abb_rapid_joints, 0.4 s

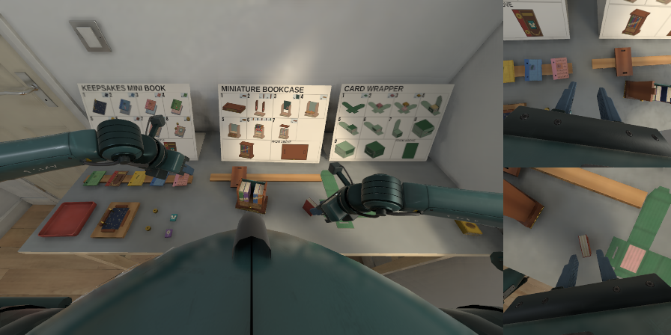R joints 65 71 -95 136 -133 59 41, 346 -209 66, 32 21 -92, 56 -83 1, 34. L joints 81 64 -90 131 -121 70 55, 424 205 158, 43 -13 -89, -29 -96 0, 40. Torso joints 417. Base. Head 0 50. Camera 107 0 541, 65 0 -76, 0 -100 0
T_ROB_R: MoveAbsJ [64.6,70.8,-95.3,135.8,-132.6,58.7,40.6], vmax, fine, tool0;
T_ROB_R: g_MoveTo 34.5;
T_ROB_L: MoveAbsJ [80.6,64.1,-90.3,131.1,-120.7,70.0,55.2], vmax, fine, tool0;
T_ROB_L: g_MoveTo 40.0;
Set_torso [417.4];
Set_base [0.0,0.0,0.0];
Set_head [0.0,49.7];

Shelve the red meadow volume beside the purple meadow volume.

T_ROB_R: MoveAbsJ [60.6,69.1,-96.7,132.4,-137.6,55.6,41.7], vmax, fine, tool0;
T_ROB_L: MoveAbsJ [80.6,64.1,-90.3,131.2,-120.7,70.0,55.3], vmax, fine, tool0;
Set_base [0.0,-0.2,0.0];
